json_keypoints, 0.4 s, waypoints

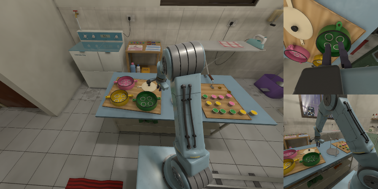R 568 79 158, 9 5 -99, -86 -50 -10, 18. Base. Camera 19 188 674, 67 3 -74, 4 -100 0
{"arm": {"points": [556.4, 73.8, 277.5, 583.9, 88.7, 160.1, 551.1, 69.8, 156.2]}, "base": [0.0, 0.0, 0.000]}

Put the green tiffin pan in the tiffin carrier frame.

{"arm": {"points": [610.5, 179.0, 187.6, 647.2, 183.4, 71.8, 609.9, 178.2, 66.1]}, "base": [0.0, -0.2, 0.000]}
